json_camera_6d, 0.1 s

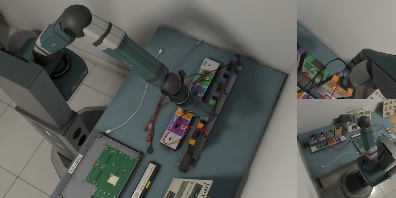R 193 64 1300, 8 40 92, 89 40 -25, 5, tips 15 32 124, 16 62 125, 6 43 75. Base. Camera 1431, -7 -44 -89
{"arm": {"position": [0.193, 0.064, 1.300], "rotation": [0.459, -0.829, 0.319, 0.885, 0.395, -0.246], "gripper": 0.005, "thumb": [0.015, 0.032, 0.124], "index": [0.016, 0.062, 0.125], "middle": [0.006, 0.043, 0.075]}, "base": [0.000, 0.000, 0.000]}

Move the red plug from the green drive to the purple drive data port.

{"arm": {"position": [0.202, 0.080, 1.331], "rotation": [0.447, -0.829, 0.336, 0.894, 0.408, -0.184], "gripper": 0.006, "thumb": [0.016, 0.032, 0.124], "index": [0.016, 0.063, 0.125], "middle": [0.006, 0.043, 0.074]}, "base": [0.000, 0.000, 0.000]}
